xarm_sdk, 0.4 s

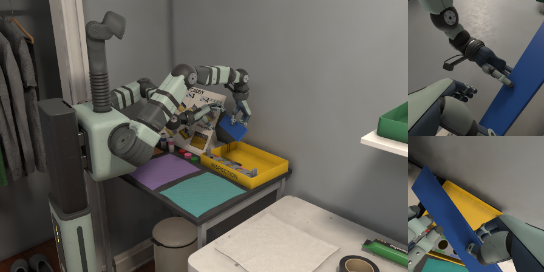R 568 -114 201, -53 14 -84, 80 -24 -55, 0, tips 14 36 103, 17 49 105, 4 48 104, -10 47 102. L 539 -41 210, 83 -17 -53, -51 11 -85, 80, tips 12 7 104, 18 -85 106, 3 -86 105, -11 -86 102. Base. Camera -382 -1270 757, 53 76 -38, 82 -57 0
right.set_servo_cartesian([568.2, -114.1, 200.9, -146.9, 0.6, 73.8])
right.set_gripper_position(0)
right.move_thumb(13.5, 35.6, 102.6)
right.move_index(17.1, 48.7, 104.6)
right.move_middle(3.6, 47.6, 104.3)
right.move_ring(-10.5, 46.6, 102.2)
left.set_servo_cartesian([539.5, -40.5, 210.3, -121.8, 0.3, -101.9])
left.set_gripper_position(841)
left.move_thumb(12.4, 6.8, 104.0)
left.move_index(17.8, -85.2, 105.6)
left.move_middle(3.2, -85.9, 105.0)
left.move_ring(-10.8, -86.4, 101.9)
base.move(0.0, 0.0, 0.0)

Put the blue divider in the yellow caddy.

right.set_servo_cartesian([568.3, -114.2, 201.0, -146.9, 0.5, 73.8])
right.move_thumb(12.4, 56.9, 91.5)
right.move_index(16.6, 31.2, 96.0)
right.move_middle(3.9, 41.2, 101.1)
right.move_ring(-10.1, 44.7, 101.2)
left.set_servo_cartesian([530.9, -36.0, 215.6, -121.7, 0.4, -101.9])
left.set_gripper_position(840)
left.move_thumb(12.4, 6.6, 104.0)
left.move_index(17.8, -85.3, 104.8)
left.move_middle(3.3, -86.1, 104.9)
left.move_ring(-10.9, -86.5, 101.9)
